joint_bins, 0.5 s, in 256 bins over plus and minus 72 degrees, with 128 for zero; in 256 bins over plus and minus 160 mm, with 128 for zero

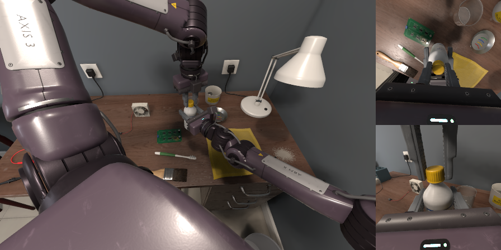R joints 70 -4 -108 76 15 -5 -105, 443 357 893, 22 97 -13, 98 -22 0, 51. L joints -22 136 16 113 -59 33 -150, 439 338 951, 0 0 -100, 95 -32 0, 27. Torso joints 639. Camera 112 54 1345, 47 42 -78, 67 -74 0

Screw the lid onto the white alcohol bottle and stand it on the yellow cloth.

128 128 128 128 128 128 128 108 128 128 128 128 128 128 128 42 128
